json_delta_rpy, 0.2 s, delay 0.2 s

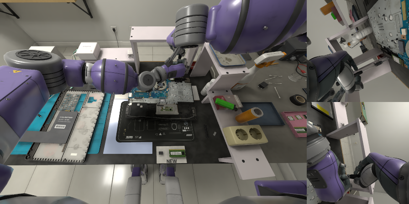R 557 -119 202, 29 -50 -81, 87 50 0, 7, tips 13 36 123, 23 58 125, 6 59 124, -10 43 56. L 566 -125 145, 95 -29 -14, 29 96 -5, 9, tips 17 -30 107, 18 -63 108, 7 -43 74, -10 -40 66. Base. Head 0 63. Camera 164 0 500, 45 0 -89, 0 -100 0

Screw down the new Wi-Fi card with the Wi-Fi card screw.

{"right": {"position": {"x": 1.1, "y": 0.8, "z": -0.1}, "rotation": {"roll": -0.1, "pitch": 0.0, "yaw": -20.1}, "grip": 0.00}}
